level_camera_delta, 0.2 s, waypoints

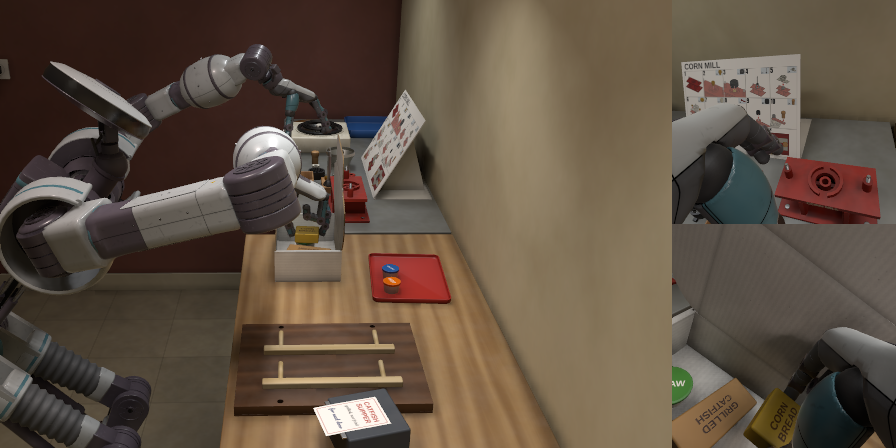R -52 747 1692, 0 100 0, 99 0 15, 35, tips 23 20 153, 22 96 154, 9 55 81. L -70 620 2140, 21 94 -28, -81 1 -59, 119, tips 22 14 152, 30 -130 154, 6 -130 154. Base. Camera 866, 1 40 92, 100 -3 0

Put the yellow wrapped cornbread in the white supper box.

R500532496500500500485t501505499i501494500m500500500 L500500500500500500500
